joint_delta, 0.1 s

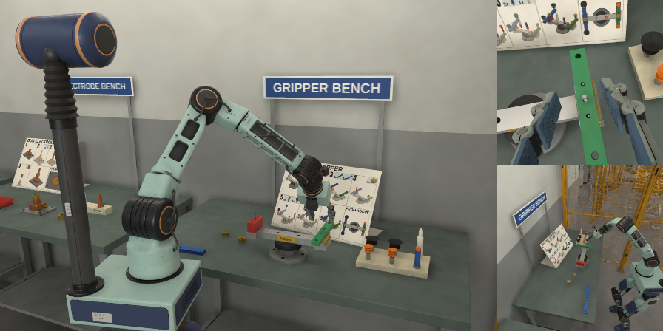R joints 12 42 -55 109 95 56 70, 482 -413 1029, 64 -13 -75, -19 -98 1, 54. Torso joints 403. Base. Camera -952 -464 1581, 95 20 -25, 20 -98 -3

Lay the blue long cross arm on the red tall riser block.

R492466478481426552503500 B500500500
